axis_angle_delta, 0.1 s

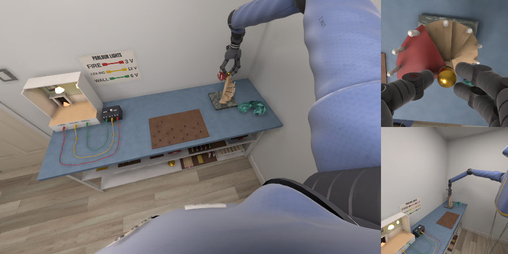R 975 -526 283, 0 0 -100, 4 -100 0, 27, tips 0 -26 177, 15 24 178, -15 24 178. Base. Head -14 54. Camera 130 -26 934, 56 -14 -82, -25 -97 0

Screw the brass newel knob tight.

position: 0.1 0.0 0.0; rotation: 0.11 0.11 -0.99 0.5; gripper: 2.0; thumb: 0.0 0.5 0.0; index: 0.0 -0.5 0.0; middle: 0.0 -0.5 0.0
